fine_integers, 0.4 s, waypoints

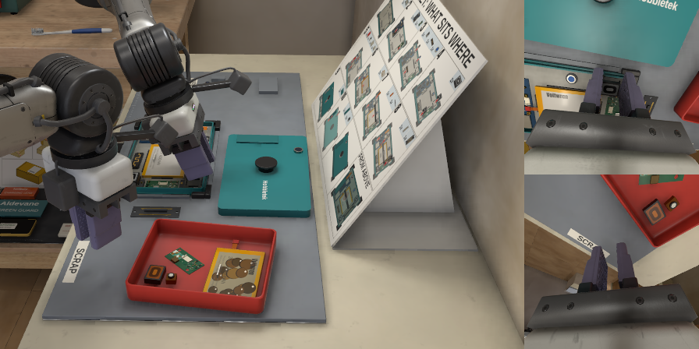R 568 -143 71, 0 1 -100, 87 -49 0, 17. L 635 66 44, 34 5 -94, 16 -99 0, 25. Base. Camera 850 -690 518, -13 84 -53, 99 16 1
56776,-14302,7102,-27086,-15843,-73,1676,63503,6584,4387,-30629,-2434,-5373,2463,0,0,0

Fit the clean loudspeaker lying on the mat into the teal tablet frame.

56730,-14326,7082,-27088,-15843,-73,1676,63503,6584,3587,-30599,-2435,-5452,0,-2,-15,-2
